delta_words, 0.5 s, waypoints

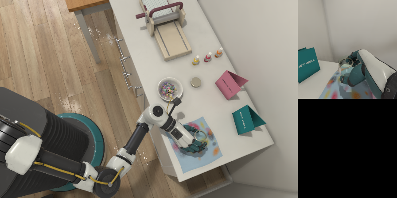R 242 864 114, 79 62 -1, 30 -39 -87, 51, tips 17 14 124, 21 80 125, 4 80 125, -13 77 121, -28 74 109. Camera 1751, 3 95 31, 100 -3 0

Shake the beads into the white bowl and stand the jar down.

R right 2 down 29 near 6 tipaway 11 cw 4 tipright 4 close 14t501535491i500481497m501488498r500496499l500500500
